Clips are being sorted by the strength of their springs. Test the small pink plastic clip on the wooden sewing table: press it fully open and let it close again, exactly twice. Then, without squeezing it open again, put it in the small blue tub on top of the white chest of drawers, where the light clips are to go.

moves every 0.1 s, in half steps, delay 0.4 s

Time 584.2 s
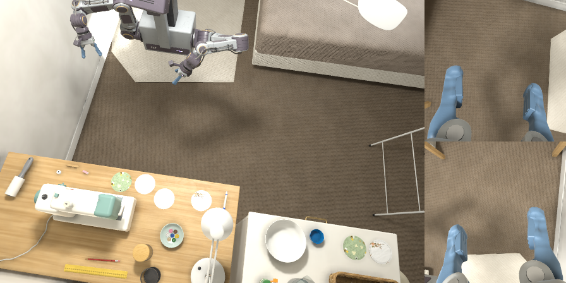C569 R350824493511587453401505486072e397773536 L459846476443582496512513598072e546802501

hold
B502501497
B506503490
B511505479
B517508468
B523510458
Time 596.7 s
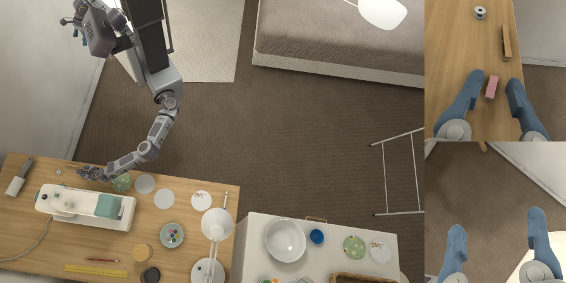C569 R330824518469587462428505569072e393773508 L335887352421556527532500595026e432835364

hold
hold
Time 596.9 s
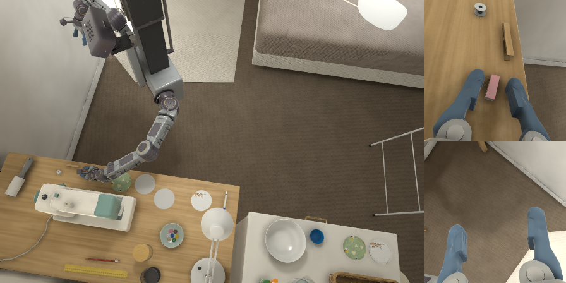C569 R330824518469587462428505569072e393773508 L335889352421556527532500595026e431836364

hold
L500500500500500500482
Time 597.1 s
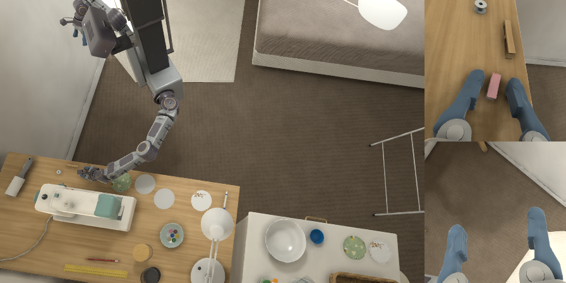C569 R330824518469587462428505569072e393773508 L335890352421556527532500595026e430837364

hold
hold
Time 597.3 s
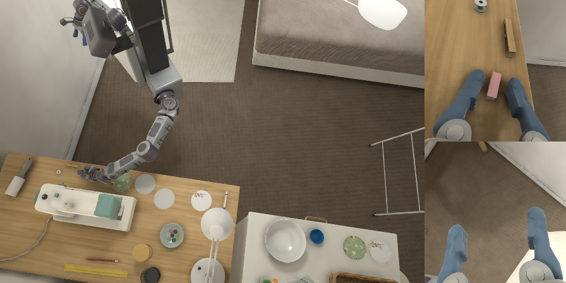C569 R330824518469587462428505569072e393773508 L335891352421556527532500595026e430837364

hold
hold
hold
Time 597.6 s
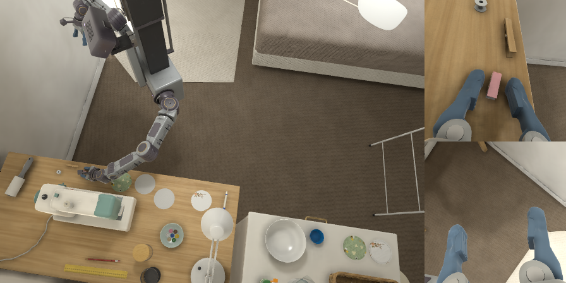C569 R330824518469587462428505569072e393773508 L335891352421556527532500595026e430837364

hold
L500500500500500500497
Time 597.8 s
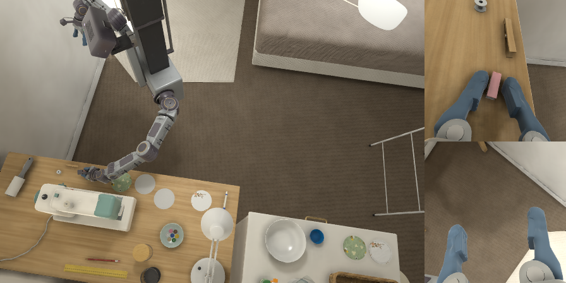C569 R330824518469587462428505569072e393773508 L335891352421556527532500595013e430837364

L500500500500500500497
L500500500500500500497
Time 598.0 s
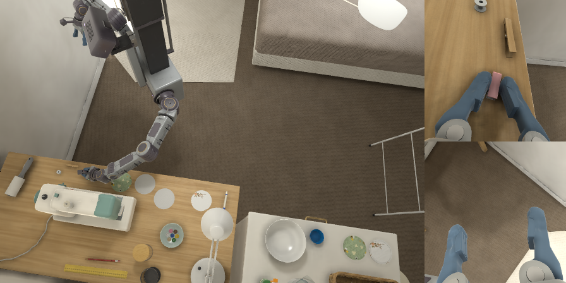C569 R330824518469587462428505569072e393773508 L335891352421556527532500595010e430837364

L500500500500500500497
L500500500500500500497
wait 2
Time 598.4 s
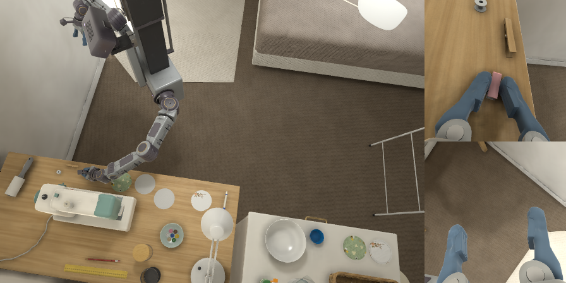C569 R330824518469587462428505569072e393773508 L335891352421556527532500595010e430837364

hold
L500484500
L500466500
L506438498500496500500
L515420493500490500500
L537416485502476499500
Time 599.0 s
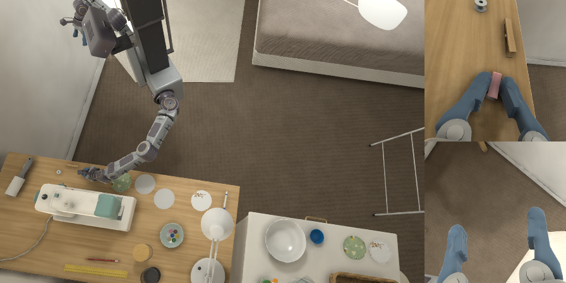C569 R330824518469587462428505569072e393773508 L335891352421556527532500595010e430837364

L559424478500464497500
L577432474500456497500
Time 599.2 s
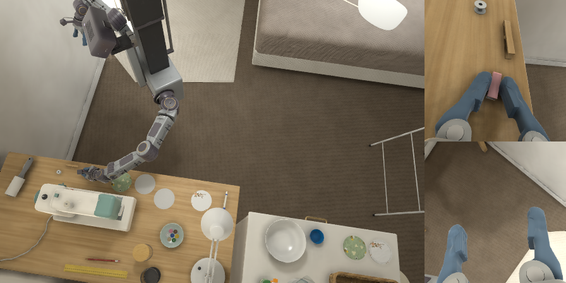C569 R330824518469587462428505569072e393773508 L335889352421556527532500595010e431836364

L583438472500452497500
L587440471502448499500
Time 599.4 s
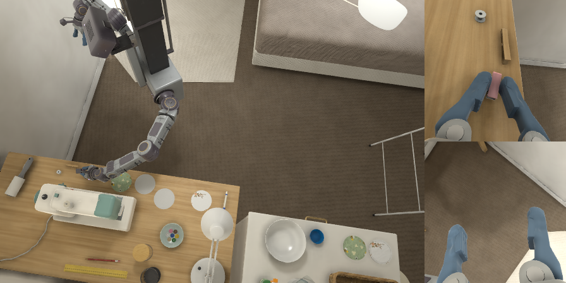C569 R330824518469587462428505569072e393773508 L335883352421556525530500595010e433833363

L586440469502448499500
L589440470502448499500
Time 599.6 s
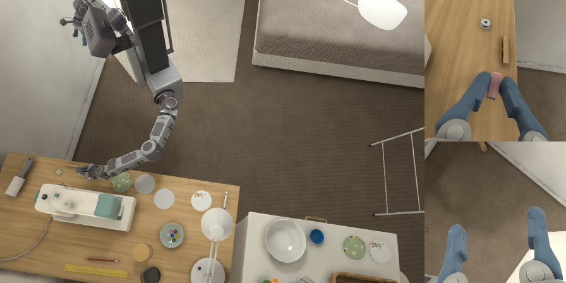C569 R330824518469587462428505569072e393773508 L339877350419556519522500597010e439829362

L587440468500448497500
L587440468500448497500
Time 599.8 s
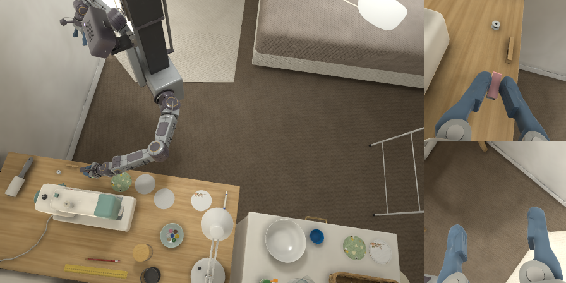C569 R330824518469587462428505569072e393773508 L345872348418557508510500600010e448826360

L587440468500446497500
L590438468500446497500
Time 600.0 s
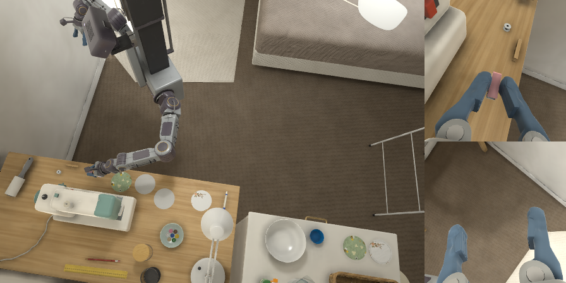C569 R330824518469587462428505569072e393773508 L352867346418557497495499600010e456825360

L590438468500446497500
L590438468500446497500
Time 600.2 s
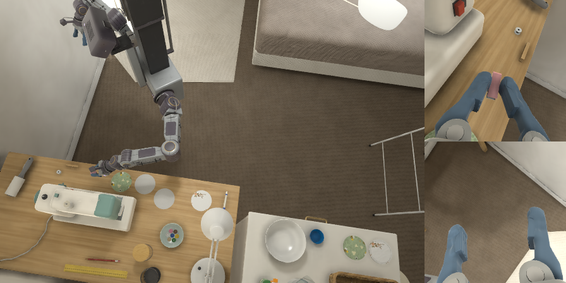C569 R330824518469587462428505569072e393773508 L359862343419557486482499598010e462825361

L589438467499446498500
L587442468499448498500
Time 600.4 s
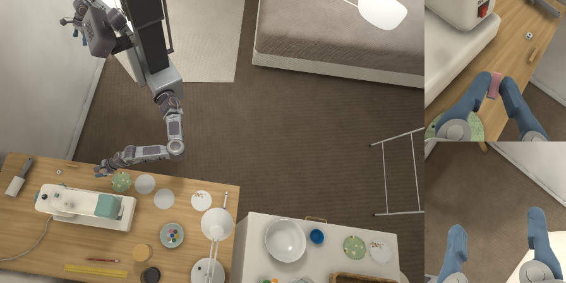C569 R330824518469587462428505569072e393773508 L366858341422557475468499595010e467825361

L581444470500450497500
L571452476500458497500
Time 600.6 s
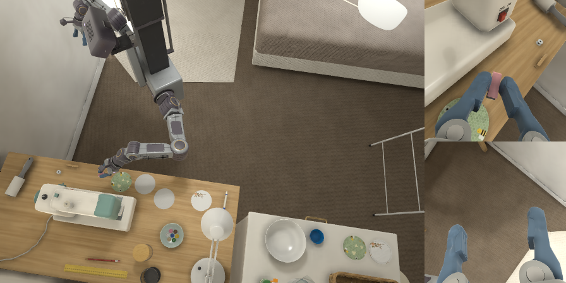C569 R330824518469587462428505569072e393773508 L374851338428558461452499588010e472824362

L558460479500466497500
L538474487500476497500
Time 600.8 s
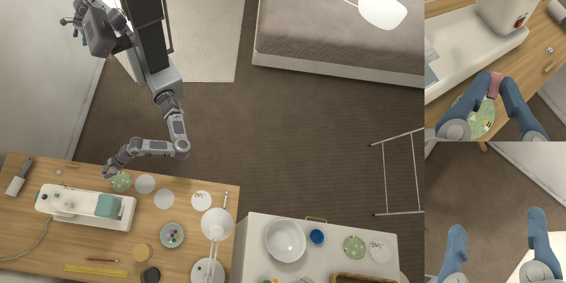C569 R330824518469587462428505569072e393773508 L380848336433558454443499582010e473824363

hold
hold
